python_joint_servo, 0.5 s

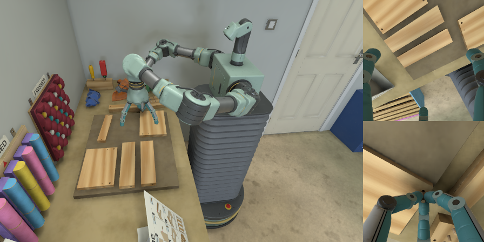R joints 93 38 -112 97 -114 83 -55, 510 -215 70, 0 0 -100, 0 -100 0, 2, tips 0 -10 145, 7 5 145, -7 5 146. L joints 112 36 -94 90 -115 122 -77, 517 199 325, 0 0 -100, 0 -100 0, 142, tips 0 82 147, 71 -41 147, -71 -41 147. Torso joints 394. Base. Camera 484 946 900, -16 -76 -63, -99 16 6
right.servo_j([1.628, 0.669, -1.958, 1.701, -1.987, 1.441, -0.958])
right.gripper.move(0.002)
right.move_thumb(0.000, -0.010, 0.145)
right.move_index(0.007, 0.005, 0.145)
right.move_middle(-0.007, 0.005, 0.146)
left.servo_j([1.948, 0.628, -1.636, 1.578, -2.004, 2.137, -1.345])
left.gripper.move(0.142)
left.move_thumb(0.000, 0.082, 0.147)
left.move_index(0.071, -0.041, 0.147)
left.move_middle(-0.071, -0.041, 0.147)
torso.move(0.394)
base.move(0.000, 0.000, 0.000)

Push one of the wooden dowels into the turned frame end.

right.servo_j([1.631, 0.666, -1.958, 1.698, -1.984, 1.445, -0.961])
right.gripper.move(0.000)
right.move_thumb(0.000, 0.001, 0.139)
right.move_index(-0.005, -0.004, 0.137)
right.move_middle(0.005, -0.003, 0.138)
left.servo_j([1.949, 0.628, -1.636, 1.579, -2.004, 2.137, -1.344])
